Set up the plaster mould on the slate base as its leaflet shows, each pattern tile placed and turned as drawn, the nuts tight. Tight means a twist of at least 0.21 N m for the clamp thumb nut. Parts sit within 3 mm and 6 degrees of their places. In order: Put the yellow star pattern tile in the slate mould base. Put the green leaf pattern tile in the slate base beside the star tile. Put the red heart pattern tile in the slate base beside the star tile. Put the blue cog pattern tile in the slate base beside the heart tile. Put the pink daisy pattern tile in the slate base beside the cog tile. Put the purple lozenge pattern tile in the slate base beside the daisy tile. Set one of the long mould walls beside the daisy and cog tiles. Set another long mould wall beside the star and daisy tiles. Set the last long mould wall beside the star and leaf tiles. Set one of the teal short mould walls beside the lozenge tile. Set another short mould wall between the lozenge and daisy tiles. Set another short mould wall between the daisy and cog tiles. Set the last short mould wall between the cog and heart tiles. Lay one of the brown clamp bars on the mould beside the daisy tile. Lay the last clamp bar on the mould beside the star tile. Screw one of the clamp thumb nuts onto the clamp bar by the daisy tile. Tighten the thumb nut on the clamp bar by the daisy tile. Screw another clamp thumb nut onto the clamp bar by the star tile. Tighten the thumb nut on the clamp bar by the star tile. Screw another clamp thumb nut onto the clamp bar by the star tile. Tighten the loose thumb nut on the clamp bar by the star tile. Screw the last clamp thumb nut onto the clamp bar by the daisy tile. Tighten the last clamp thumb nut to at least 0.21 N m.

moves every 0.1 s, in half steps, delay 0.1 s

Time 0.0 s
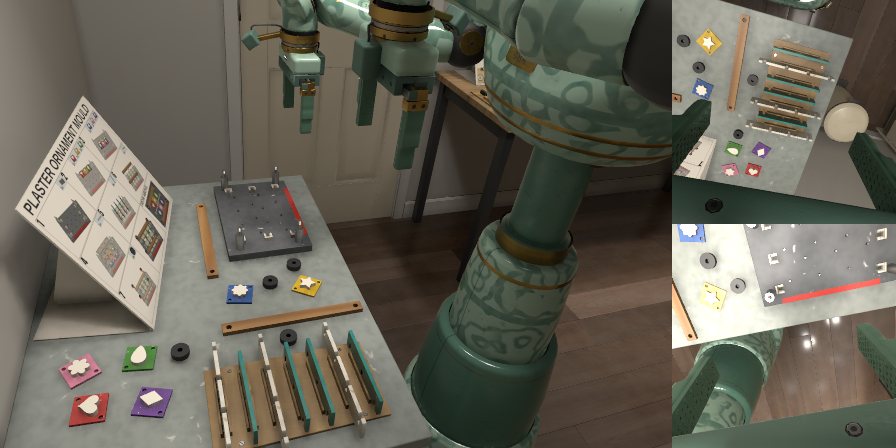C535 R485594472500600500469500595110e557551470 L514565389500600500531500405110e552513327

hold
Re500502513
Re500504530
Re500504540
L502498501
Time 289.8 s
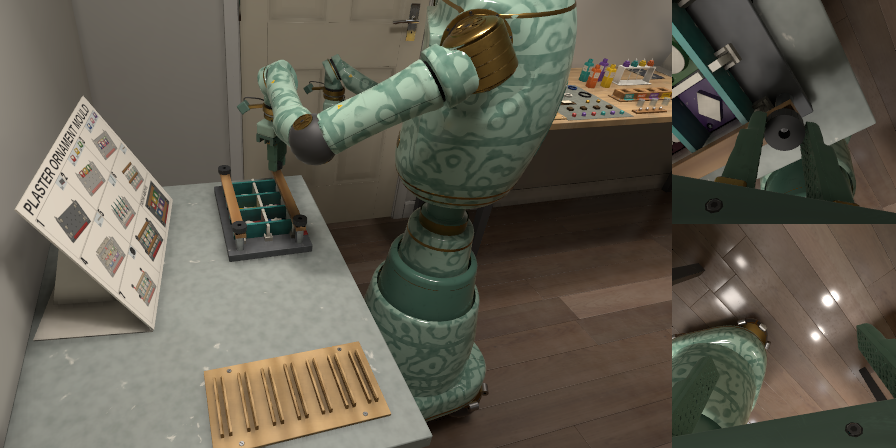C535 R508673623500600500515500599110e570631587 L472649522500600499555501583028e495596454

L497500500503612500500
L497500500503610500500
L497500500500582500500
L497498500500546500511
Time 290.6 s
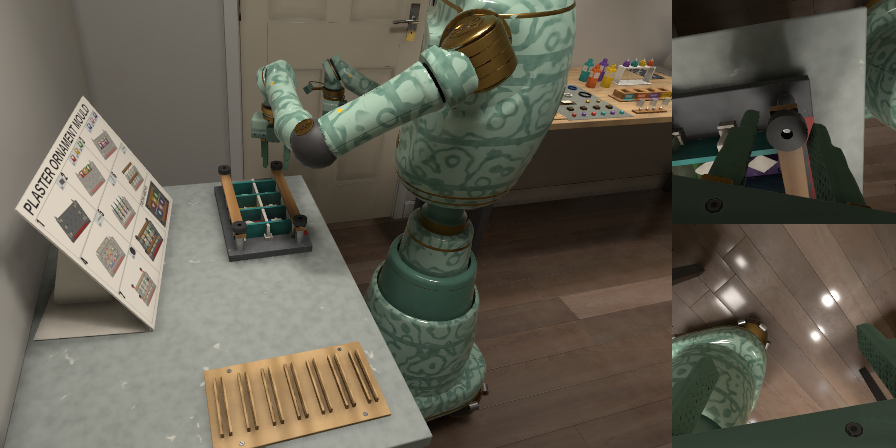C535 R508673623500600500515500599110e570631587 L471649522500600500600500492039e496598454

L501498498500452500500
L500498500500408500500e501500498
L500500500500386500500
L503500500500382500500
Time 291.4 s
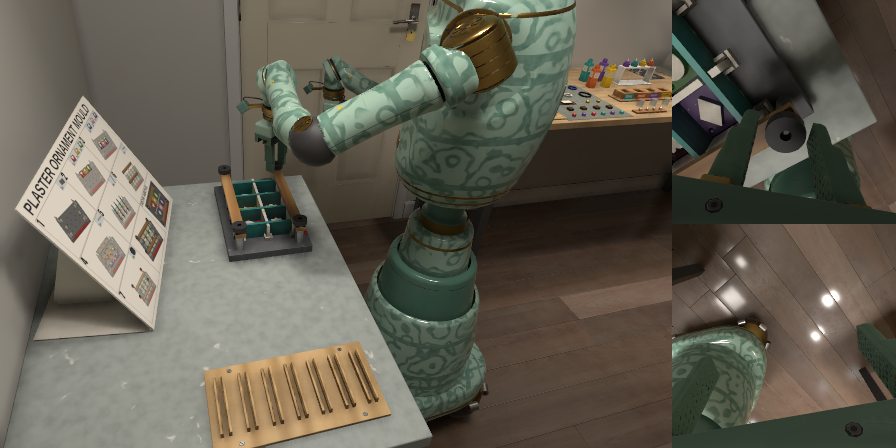C535 R508673623500600500515500599110e570631587 L472649522500600500539500592039e495596453

L502498501499382502500
L503498500499382502500
L500498500500382500500
L500500500500382500500
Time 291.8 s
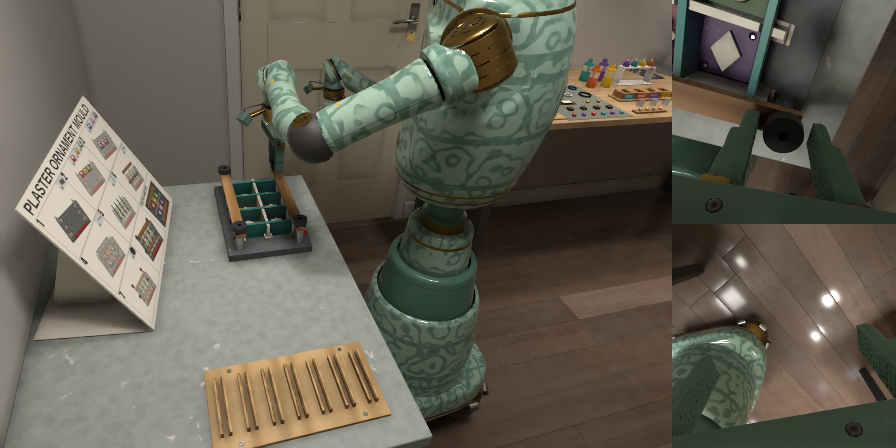C535 R508673623500600500515500599110e570631587 L472649522500600500454500589039e494595453

L500500500498382499500
L501498498500382500500e497498500
L501500498500384500500
L501500498500384500500
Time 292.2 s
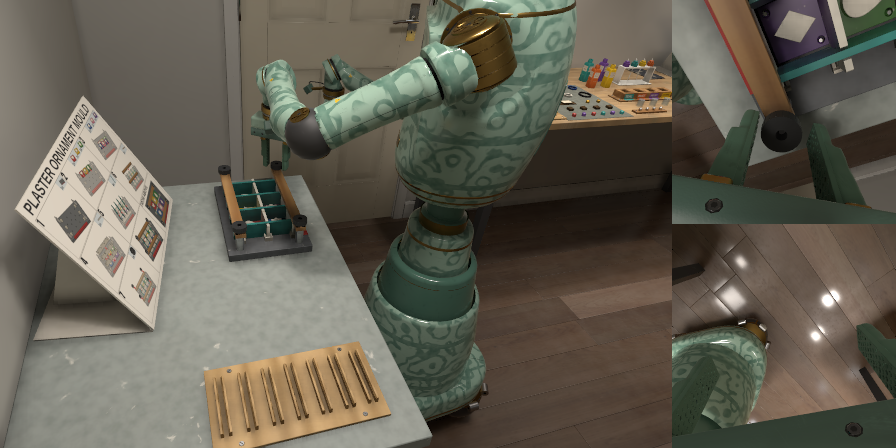C535 R508673623500600500515500599110e570631587 L472649522500600500402500520039e493593453

L500500500498382499500
L502498501500382500500
L500498500500384500500
L501498498500384500500
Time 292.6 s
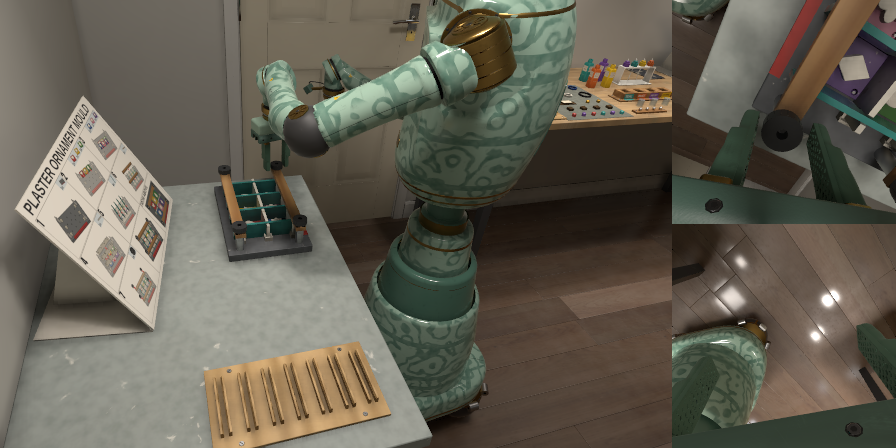C535 R508673623500600500515500599110e570631587 L472649522500600500422500437039e492591453

L501500498500382500500e497496500
L500500500500384500500
L500500500500384500500
L500498500500392500460
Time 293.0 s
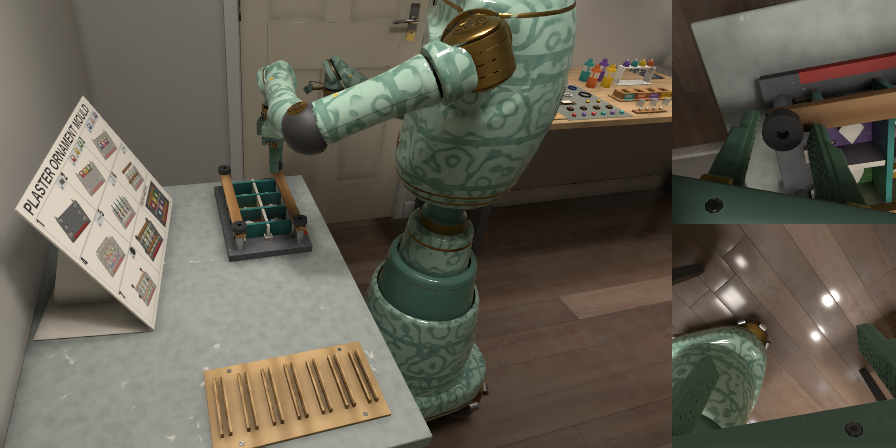C535 R508673623500600500515500599110e570631587 L472649522500600500499500400039e491590452

L503498500500432500500
hold
hold
L502498501500500500500
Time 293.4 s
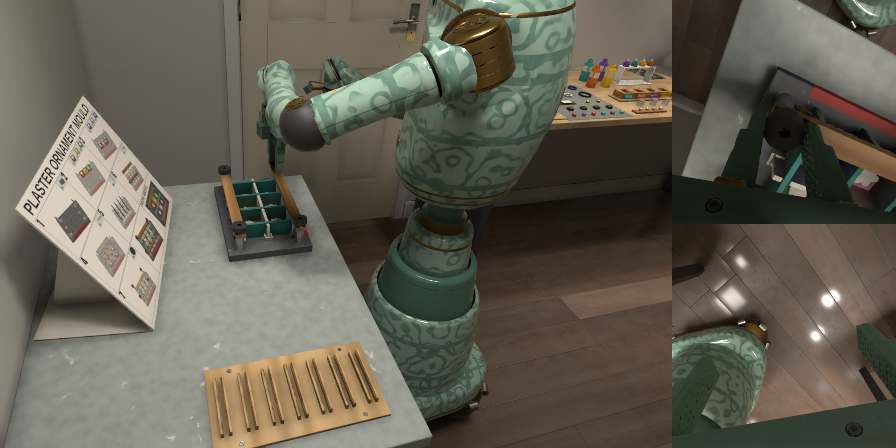C535 R508673623500600500515500599110e570631587 L472649522500600500549500413029e490589452

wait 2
L500498500500548500500
L500498500501596498500
L501498498501614498500e507514500
L501498498500614500500
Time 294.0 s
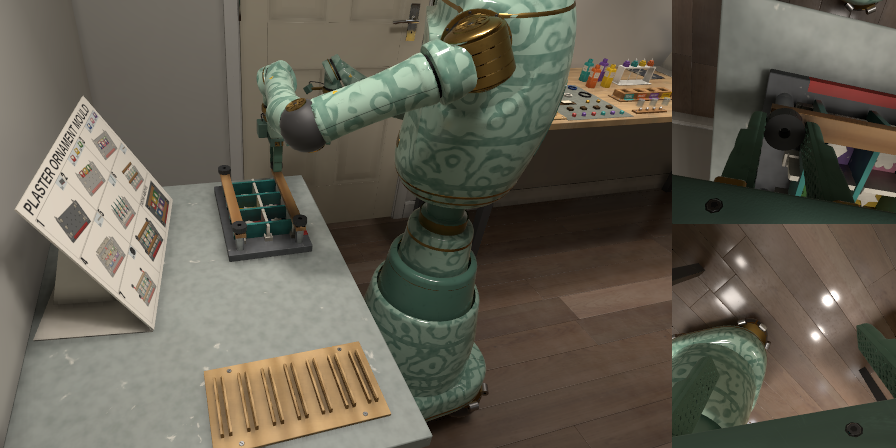C535 R508673623500600500515500599110e570631587 L471649522500600500516500401029e491589452

L501498498500614500500
L501498498500616500500
L501498498500614500500
L501498496501614498500
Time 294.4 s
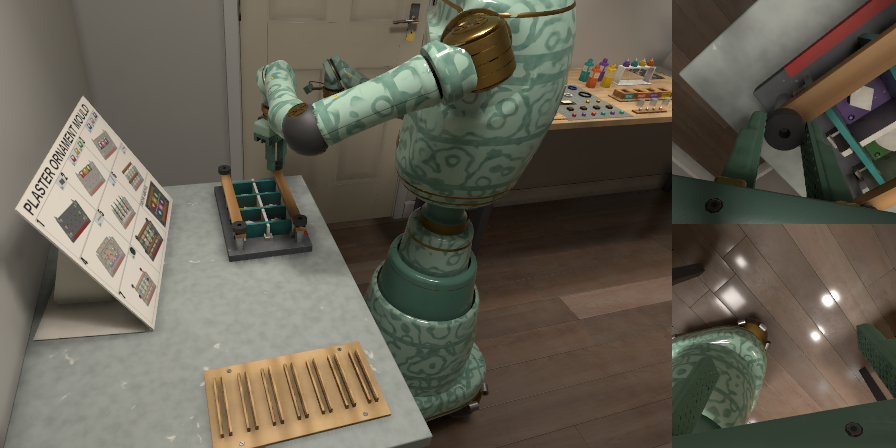C535 R508673623500600500515500599110e570631587 L472649523500600500435500424029e492591453

L501498496501616498500
L501498496500614500500
L498498496500614500500e506512499
L498498496500614500500
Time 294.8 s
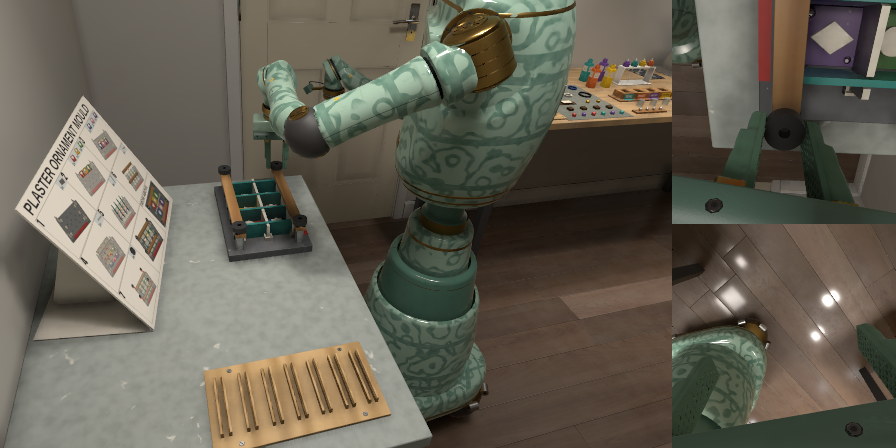C535 R508673623500600500515500599110e570631587 L472649523500600500400500500029e493593453

L496498495500614500500
L496498495500616500500
L495498496500614500500
L495498496502614501500
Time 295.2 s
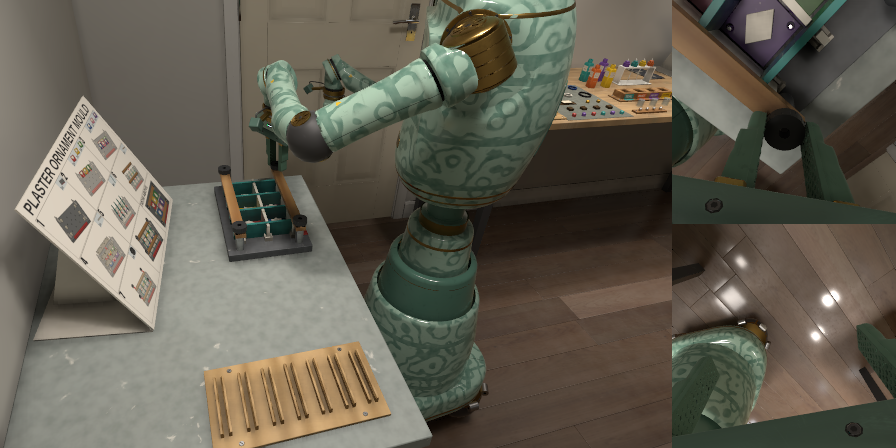C535 R508673623500600500515500599110e570631587 L472649523501600500435500576029e494595453

L495498496502616501500
L494498498500614503500
L494498498502614501500e507510500
L494498498502614501500
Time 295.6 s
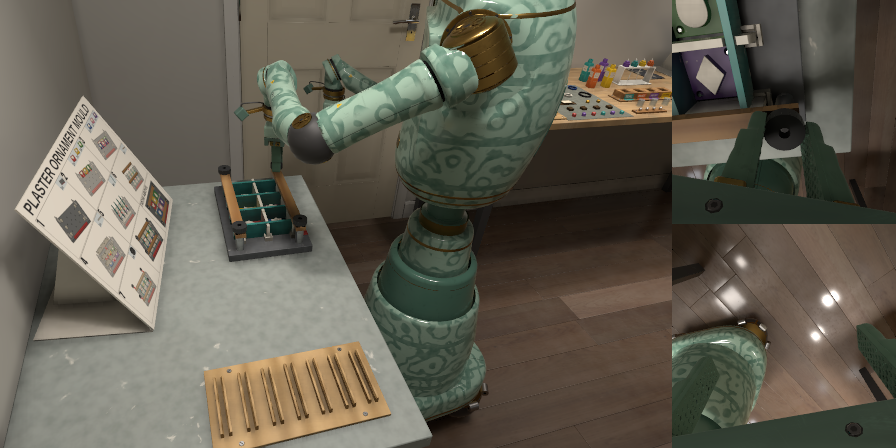C535 R508673623500600500515500599110e570631587 L472649522501600499515501599029e494596454

L494498501503616502500
L494498501503614502500
L494498501503614500500
L496498502503608500500
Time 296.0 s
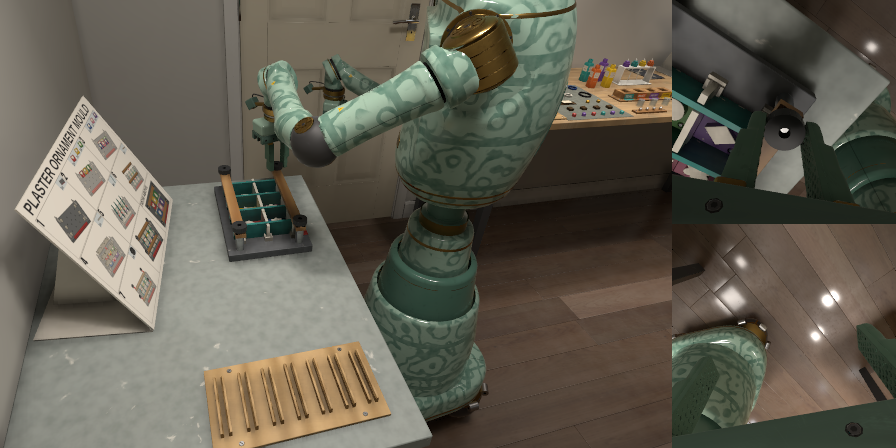C535 R508673623500600500515500599110e570631587 L472649522500600499585500552029e495597454

L496498502503578500500
L496498502502548501510
L499498502502522501500
hold
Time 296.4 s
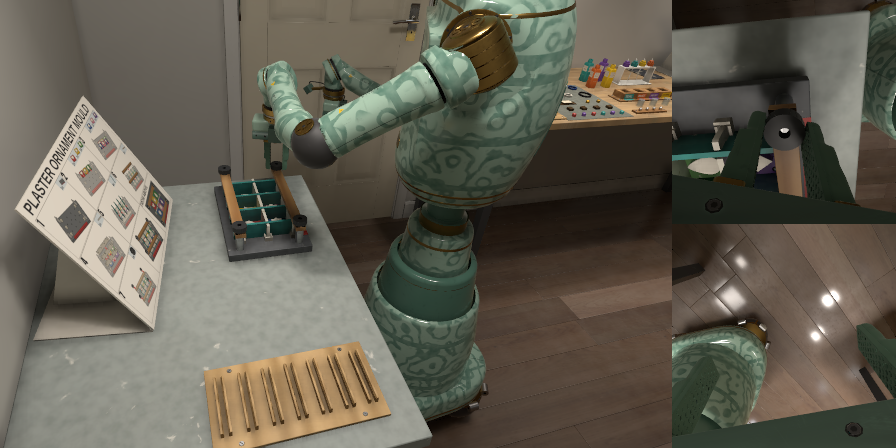C535 R508673623500600500515500599110e570631587 L472649522499600500600500494039e496598454

hold
L500500500500492500500
L500500500500450500500
L500500500500406500500e502500501
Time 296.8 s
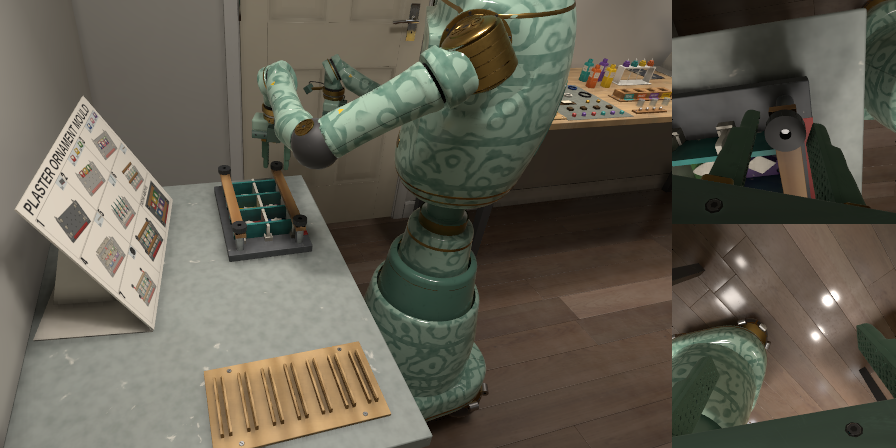C535 R508673623500600500515500599110e570631587 L472649522499600500600501494039e496598454

L501498498500386500500
L501498498500386500500
L500500500500384500500
L500500500500380500500
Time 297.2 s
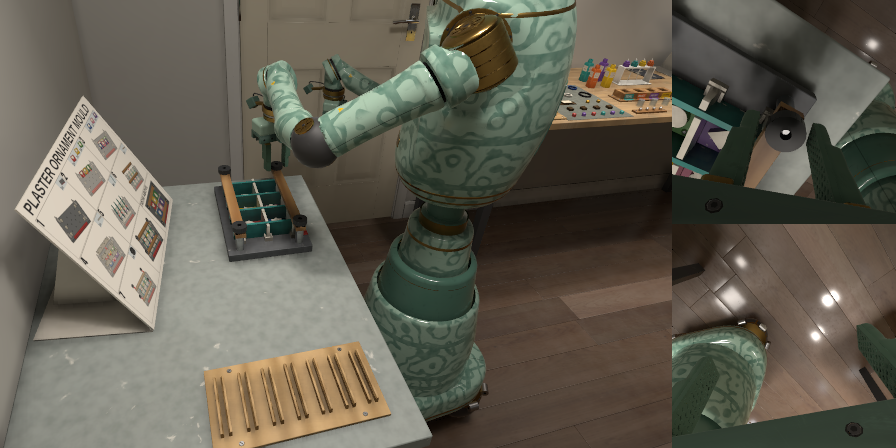C535 R508673623500600500515500599110e570631587 L472649522499600500576500565039e495597453

L500498500498382499500
L502498501498382499500e497498500
L502498501500382500500
L503500500500382500500
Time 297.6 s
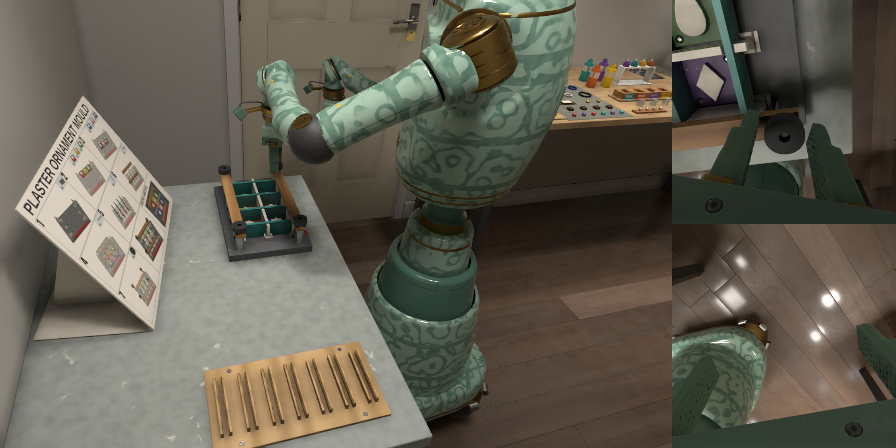C535 R508673623500600500515500599110e570631587 L471649522500600500497500600039e494596454

L501498498500384500500
L501500498498382499500
L500500500498384499500
L499498502500382500500e499496502
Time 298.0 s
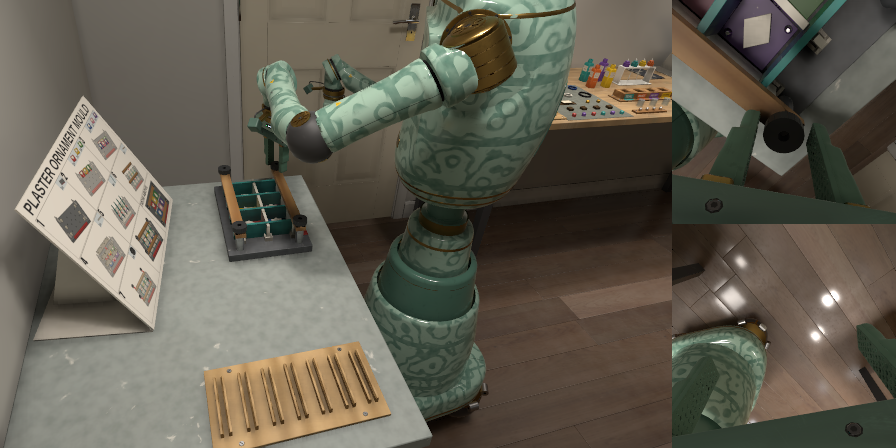C535 R508673623500600500515500599110e570631587 L472649522500600500421500561039e493594453

L500498500499382502500
L501500498498382499500
L501500498500384500500
L500500500500384500500
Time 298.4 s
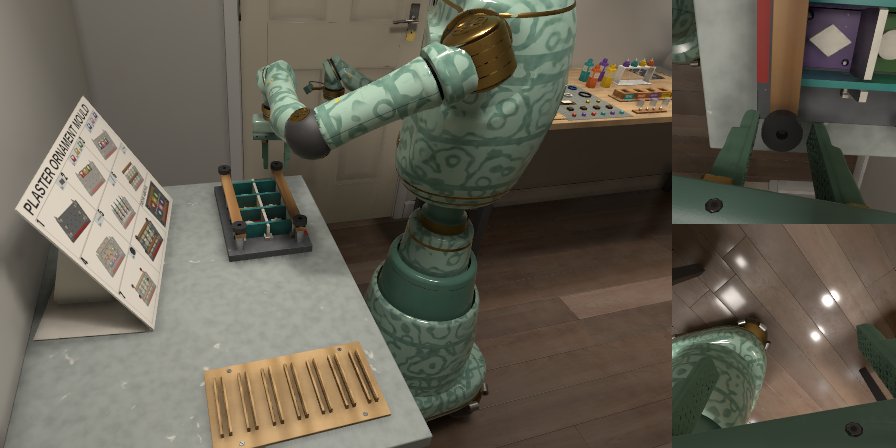C535 R508673623500600500515500599110e570631587 L472649522500600500403500477039e493593453

L500498500500382500500
L500498500500384500500
L501498498498384499500e498498499
L501500498498384499500
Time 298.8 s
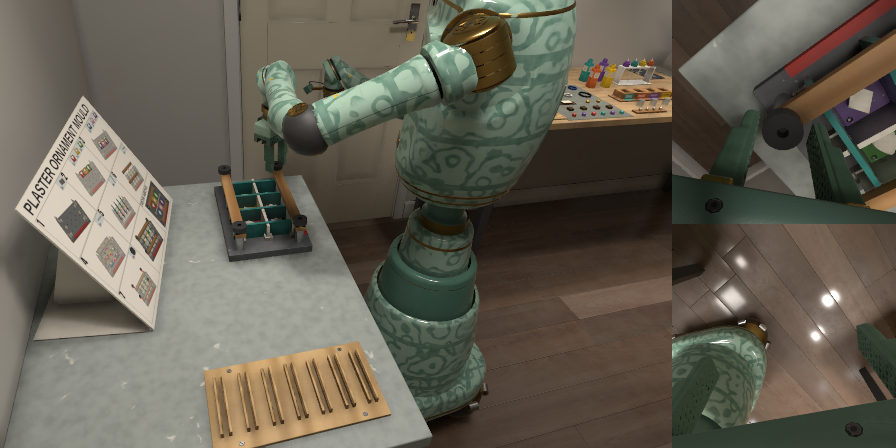C535 R508673623500600500515500599110e570631587 L471649522500600500456500410039e491591452

L502500501500382500500
L500498500500390500461
L501498498500432500500
L501500498500476500500
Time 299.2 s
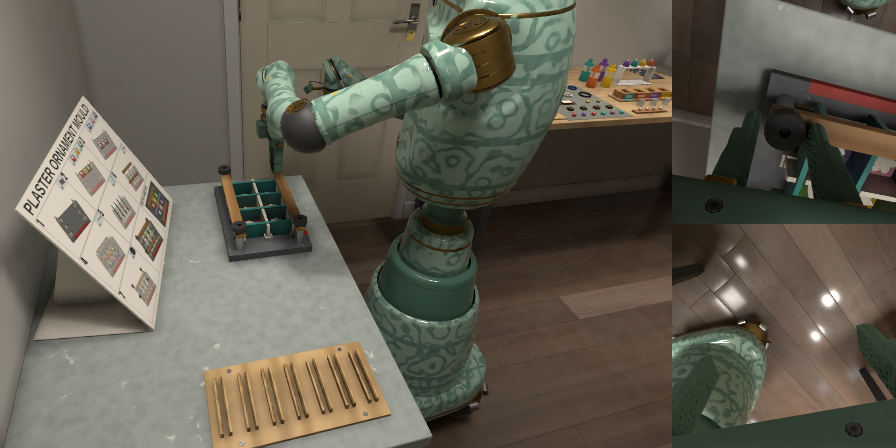C535 R508673623500600500515500599110e570631587 L472649522500600500540500408029e491589452

hold
hold
hold
L502500501500550500500
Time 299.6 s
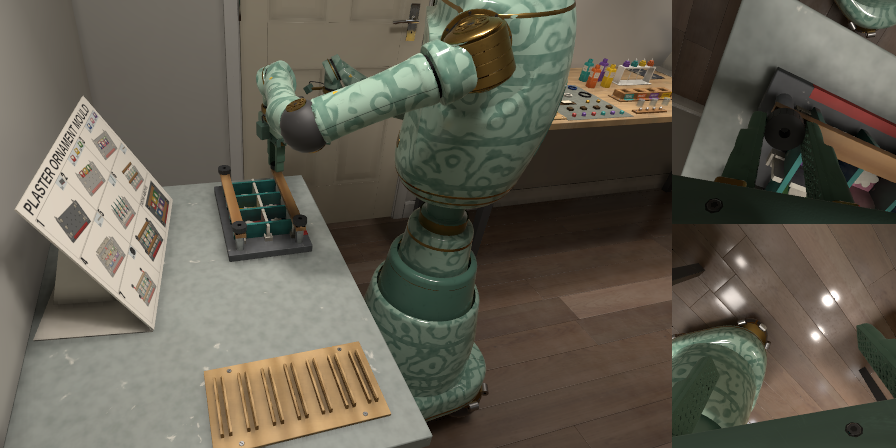C535 R508673623500600500515500599110e570631587 L472649522500600500549500413028e491589452

L502500501500600500500
L500500500500616500500
L501500498500616500500
L501500498502618501500e508514499
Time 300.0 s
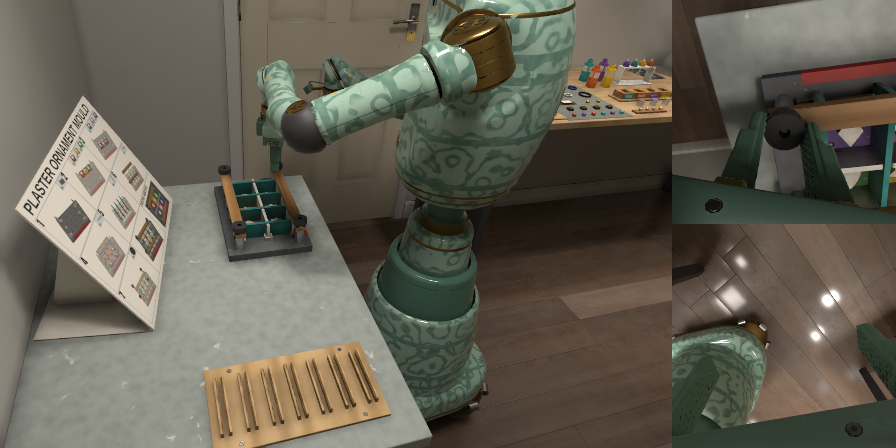C535 R508673623500600500515500599110e570631587 L472649522500600500482500402028e491590453

L501500498503616500500
L501500498501620498500
L501500496500620500500
L501500496500618500500
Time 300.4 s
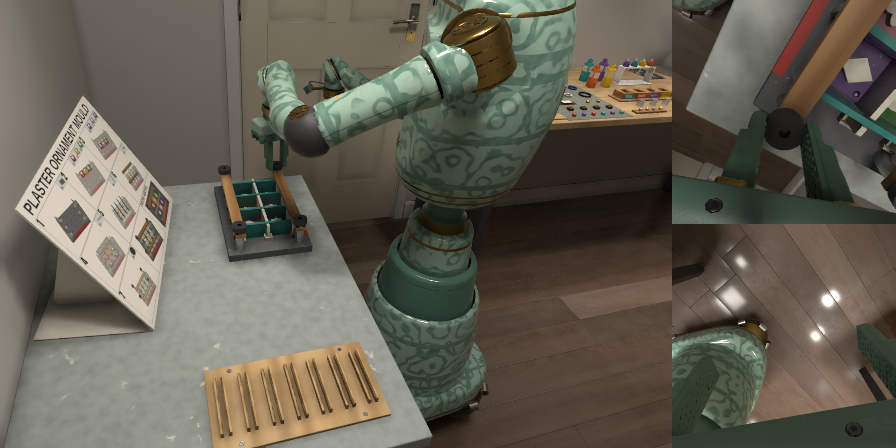C535 R508673623500600500515500599110e570631587 L472649523500600500413500451028e492592453

L499500494500618500500
L498500496500616500500e506512502
L498500496500618500500
L498500496500618500500
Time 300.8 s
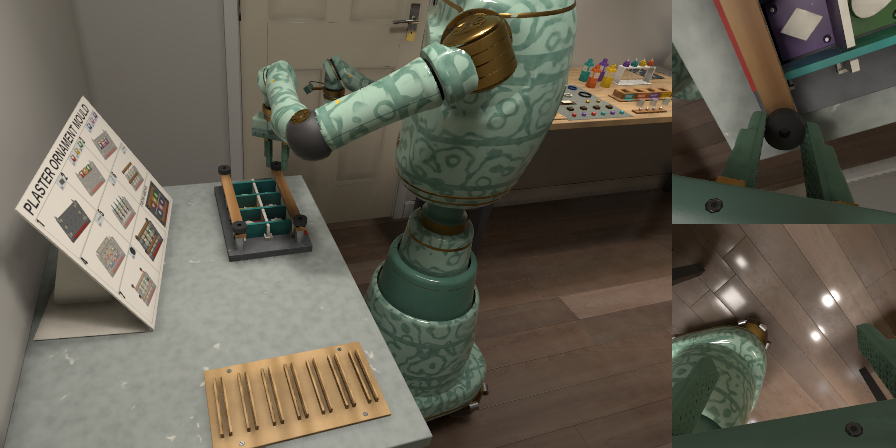C535 R508673623500600500515500599110e570631587 L472649523500600500407500537028e493594453

L496500495500618500500
L495500496500618500500
L495500496500616500500
L495500496500618503500
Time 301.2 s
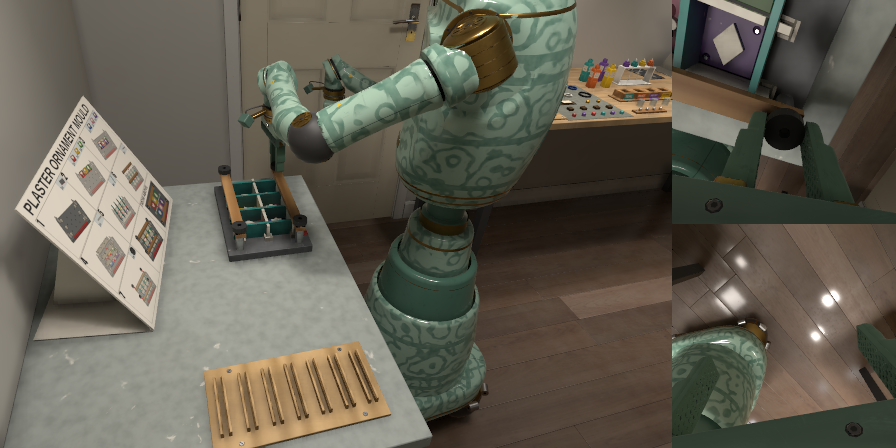C535 R508673623500600500515500599110e570631587 L472650522501600500471500596028e494595453

L494500498500616503500e507512500
L494500498502616501500
L496500499502612501500
L496500499502596501500
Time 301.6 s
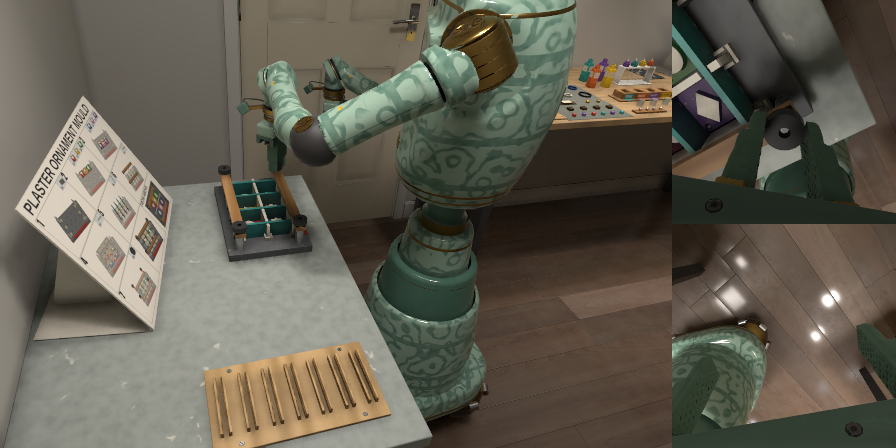C535 R508673623500600500515500599110e570631587 L472650522500600500555500583028e495597454

L494500501502570501500
L497500500502540501500
hold
hold
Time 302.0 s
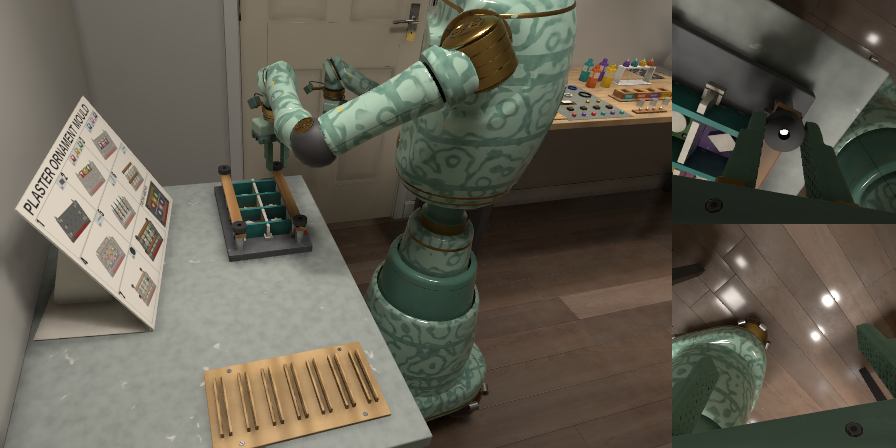C535 R508673623500600500515500599110e570631587 L472650522500600500585500552028e495597454

hold
L498498499500520500500
L498498499500534500500
L498498499500526500500
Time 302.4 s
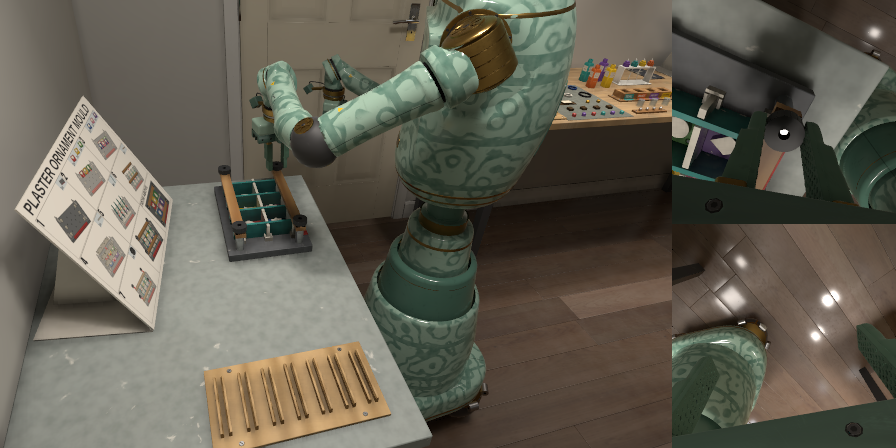C535 R508673623500600500515500599110e570631587 L472650522500600500590500544028e495597454

hold
hold
L498498499500502500512
hold
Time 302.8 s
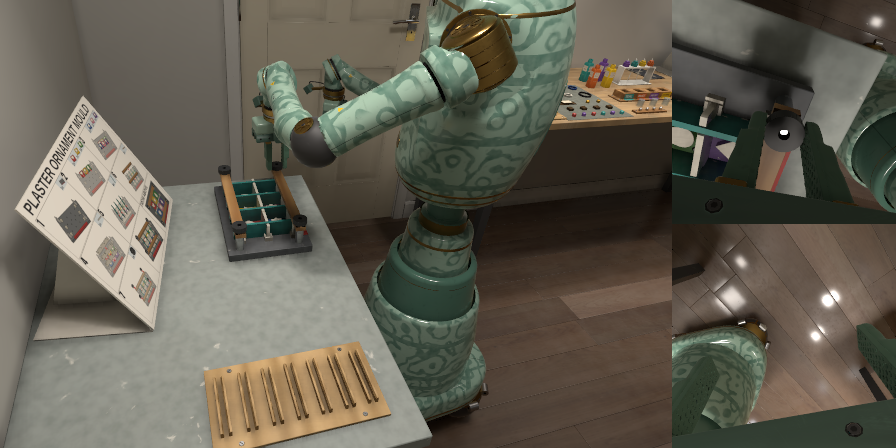C535 R508673623500600500515500599110e570631587 L472650522500600500593500537028e495597454

hold
L500500500
L500498500
L500484500
L500466500
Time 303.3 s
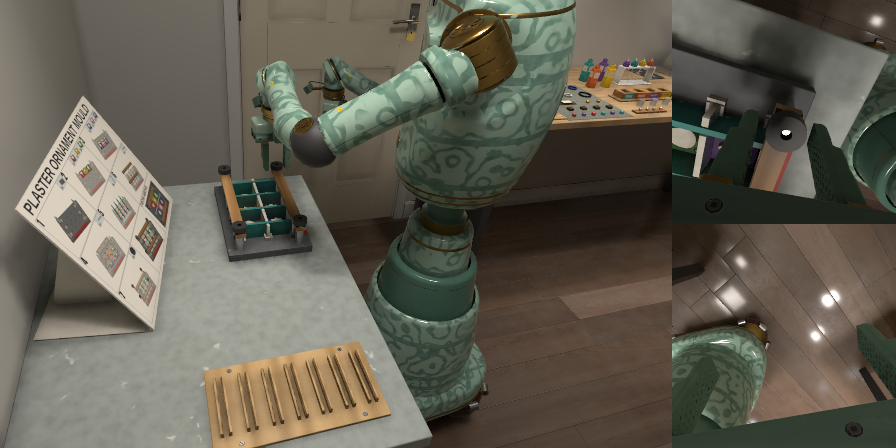C535 R508673623500600500515500599110e570631587 L472650522500600500593500537040e495597454

L500444500
L503426500
L511418499
L521418499
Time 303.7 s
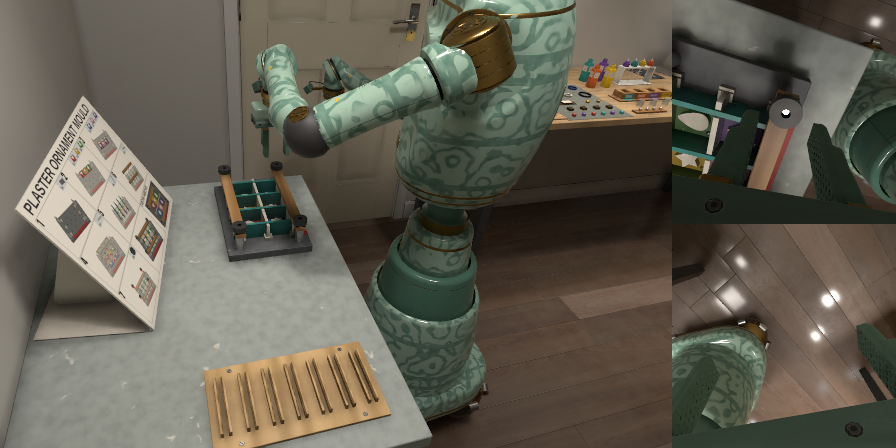C535 R508673623500600500515500599110e570631587 L472638522500600500593500537040e491591453

L540430498e482456491
L556440495
L560454493
L555464494
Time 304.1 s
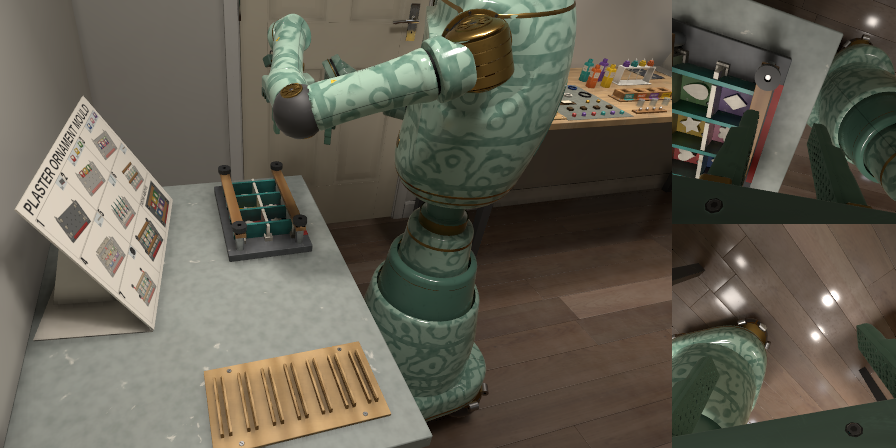C535 R508673623500600500515500599110e570631587 L480623522500600500593500537040e487581451

L541476496
L527486498
L514494498
hold
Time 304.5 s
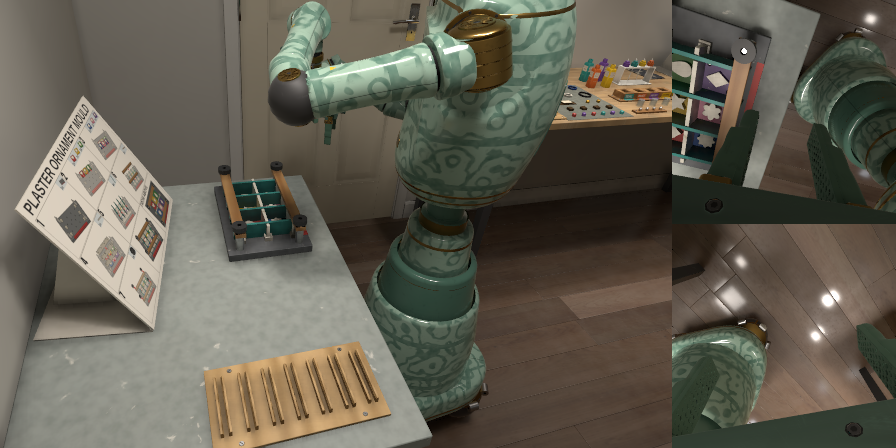C535 R508673623500600500515500599110e570631587 L489617521500600500593500537040e485575450

L502500501500500500500
hold
hold
hold
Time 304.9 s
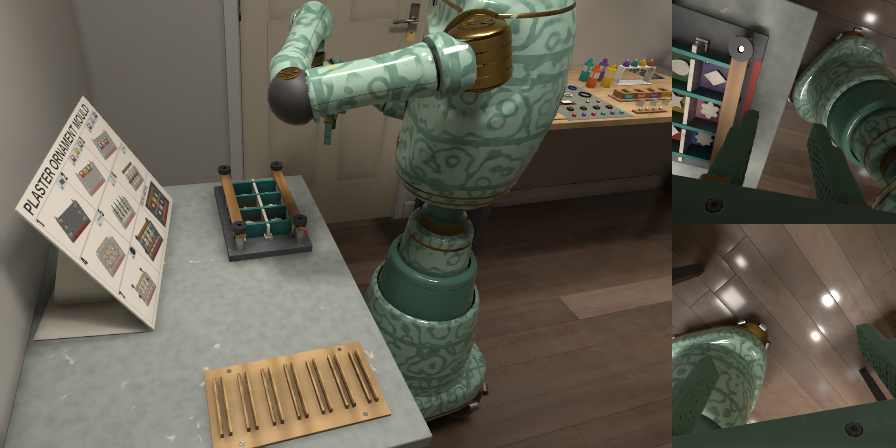C535 R508673623500600500515500599110e570631587 L489617521500600500593500537040e485575450

hold
hold
hold
hold
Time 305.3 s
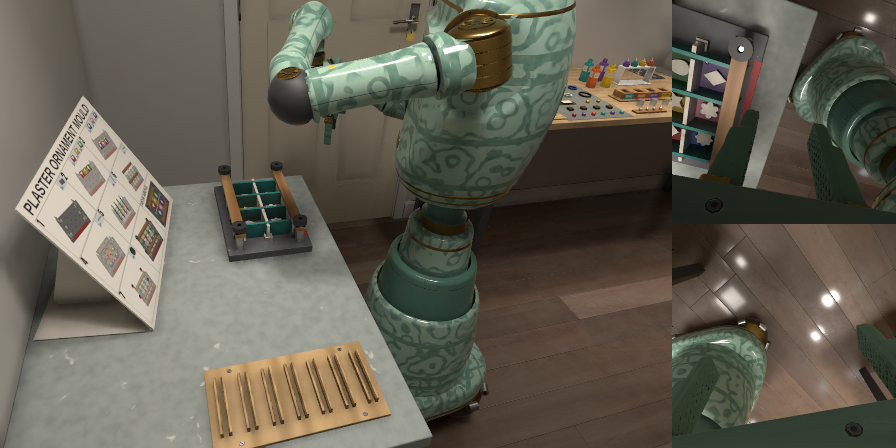C535 R508673623500600500515500599110e570631587 L489617521500600500593500537040e485575450

hold
hold
hold
hold
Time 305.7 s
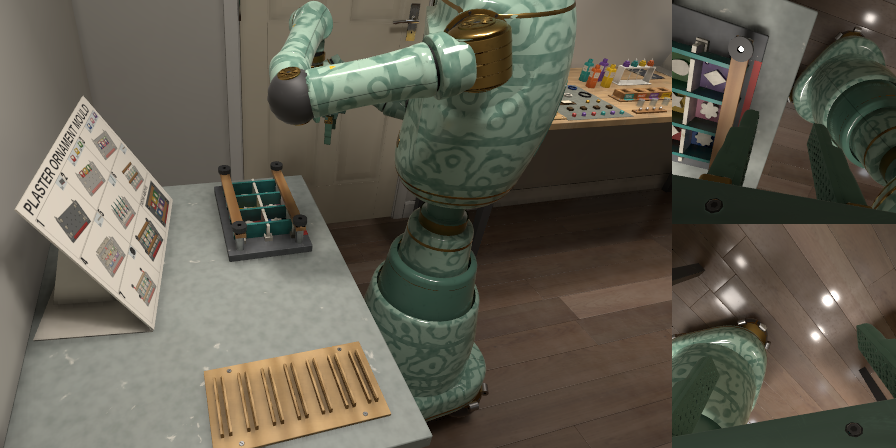C535 R508673623500600500515500599110e570631587 L489617521500600500593500537040e485575450

done
